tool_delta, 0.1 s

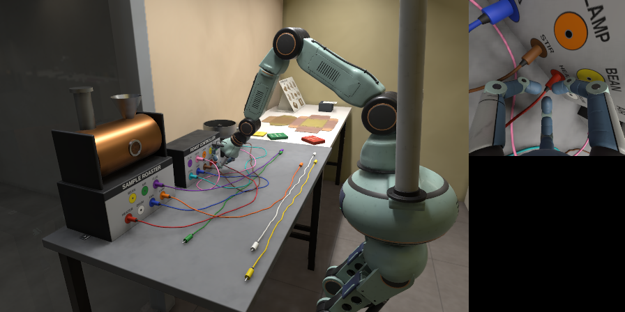R -82 493 1280, -56 76 33, 11 -32 94, 19, tips 0 -18 132, 15 8 132, -15 9 132. Base. Camera 534, 0 34 94, 100 1 0

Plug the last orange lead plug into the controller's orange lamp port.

R499500498500500500501t500500500i501500500m499500500 B500500500
